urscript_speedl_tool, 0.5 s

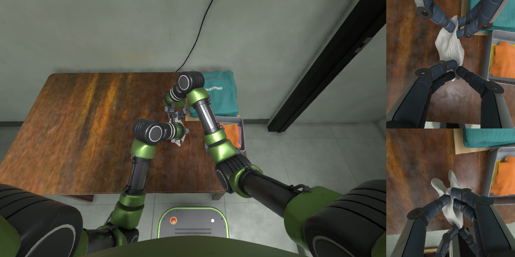R -74 682 461, 2 100 4, 100 -2 -1, 0, tips 0 -8 145, 12 8 147, -12 7 147. L -76 680 378, -3 87 50, 100 3 0, 0, tips 0 18 143, 12 3 145, -12 2 144. Base. Head 0 60. Camera 868, 0 87 50, 100 0 0

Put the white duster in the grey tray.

speedl(in_tool([0.017, 0.107, 0.013, -0.02, 0.00, 0.02]), a=5) # right
rq_move(255) # right
set_thumb([0.000, 0.000, 0.000]) # right
set_index([0.000, 0.000, 0.000]) # right
set_middle([0.000, 0.000, 0.000]) # right
speedl(in_tool([0.009, 0.107, 0.014, -0.03, -0.01, 0.02]), a=5) # left
rq_move(255) # left
set_thumb([0.000, 0.000, 0.000]) # left
set_index([0.000, 0.000, 0.000]) # left
set_middle([0.000, 0.000, 0.000]) # left
set_base([0.000, 0.000, 0.000])
set_head([0.00, 0.00])
